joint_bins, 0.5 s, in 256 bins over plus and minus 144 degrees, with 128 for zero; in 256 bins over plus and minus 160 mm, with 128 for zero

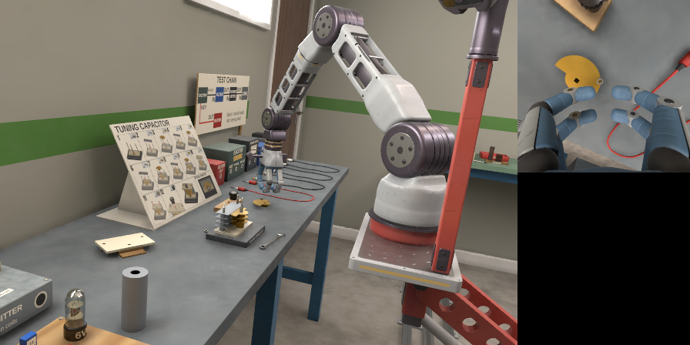R joints 39 45 100 0 35 14, 693 -365 39, 1 0 -100, 59 -81 1, 20, tips 18 -18 131, 18 18 131, -18 18 130, -18 -18 130. Torso joints 482. Base. Camera 281 1070 442, 29 -93 -22, -94 -32 9

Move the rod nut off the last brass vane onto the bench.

128 130 129 128 126 131 40 128 128 128 128 128 128 128 128 128 128 128 128 128 128 128 128
